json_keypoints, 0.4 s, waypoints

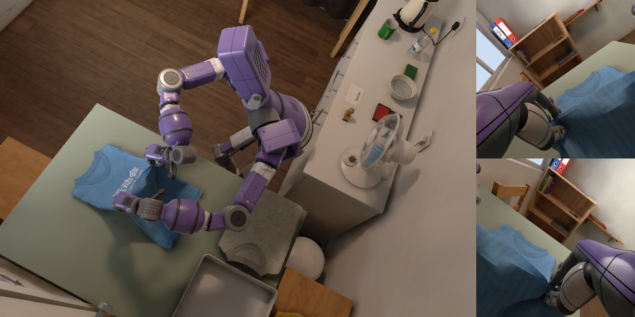R 510 66 966, 7 -7 -99, 72 -69 10, 2, tips 17 32 124, 22 49 125, 4 48 126, -13 47 122. L 646 208 966, 7 -7 -100, -72 69 -10, 1, tips 20 -44 122, 26 -60 126, 4 -59 126, -13 -53 122. Base. Camera 611 662 2426, -27 -32 -91, -93 33 16
{"right": {"points": [500.8, 75.2, 1085.3, 501.8, 73.8, 964.8, 517.3, 58.9, 967.0], "thumb": [16.5, 31.8, 123.9], "index": [21.5, 48.7, 125.1], "middle": [3.6, 48.2, 126.0], "ring": [-12.7, 47.3, 121.6]}, "left": {"points": [637.7, 216.4, 1085.2, 639.0, 215.2, 964.8, 653.7, 201.0, 966.8], "thumb": [20.3, -43.8, 121.6], "index": [25.7, -60.0, 125.9], "middle": [3.7, -58.6, 125.8], "ring": [-12.8, -52.8, 122.3]}, "base": [0.0, 0.0, 0.000]}

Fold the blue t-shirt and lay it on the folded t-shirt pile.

{"right": {"points": [500.4, 75.2, 1091.9, 501.9, 73.1, 971.5, 516.3, 59.3, 973.6], "thumb": [19.4, 66.2, 108.6], "index": [18.0, 27.1, 113.8], "middle": [5.5, 35.8, 119.1], "ring": [-12.7, 47.1, 121.5]}, "left": {"points": [637.1, 216.9, 1092.0, 639.1, 214.7, 971.6, 653.4, 200.9, 973.8], "thumb": [19.4, -68.6, 108.3], "index": [20.2, -38.7, 116.7], "middle": [4.7, -47.2, 120.3], "ring": [-12.6, -51.6, 121.9]}, "base": [0.1, -0.1, 0.000]}
